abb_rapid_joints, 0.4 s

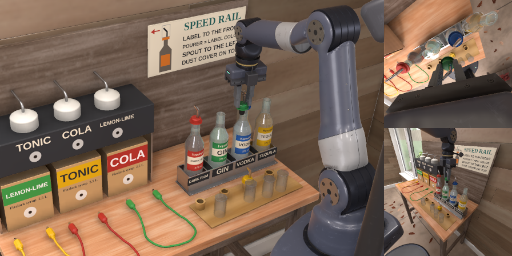R joints 24 28 79 0 72 7, 482 -187 278, 0 -1 -100, -50 -86 1, 27. Torso joints 520. Base. Camera -289 1112 1125, 50 -68 -53, -79 -61 5
MoveAbsJ [23.7,28.4,78.8,-0.5,72.3,6.6], vmax, fine, tool0;
g_MoveTo 27.2;
Set_torso [519.8];
Set_base [0.0,0.0,0.0];

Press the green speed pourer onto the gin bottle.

MoveAbsJ [18.1,32.3,69.6,-0.2,77.3,-1.3], vmax, fine, tool0;
g_MoveTo 0.9;
Set_base [-0.2,0.0,0.0];
